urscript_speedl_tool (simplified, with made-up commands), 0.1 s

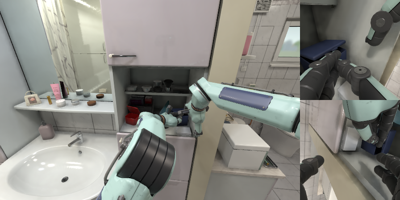R 227 389 598, 13 82 56, -10 -55 83, 112, tips 0 -68 176, 15 67 178, -15 66 178. L 199 427 693, 77 29 57, 61 -9 -79, 0, tips 0 -27 171, 15 -30 191, -15 -32 192. Camera 515, 0 40 92, 100 0 0

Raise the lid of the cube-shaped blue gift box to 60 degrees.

right: speedl(in_tool([-0.024, -0.159, -0.095, -0.13, 0.03, 0.00]), a=5)
right: rq_move(68)
right: set_thumb([0.000, 0.000, 0.000])
right: set_index([0.000, 0.000, 0.000])
right: set_middle([0.000, 0.000, 0.000])
left: speedl(in_tool([0.062, 0.002, -0.001, 0.28, -0.46, -0.34]), a=5)
left: rq_move(255)
left: set_thumb([0.000, 0.000, 0.000])
left: set_index([0.000, 0.000, 0.000])
left: set_middle([0.000, -0.016, 0.001])
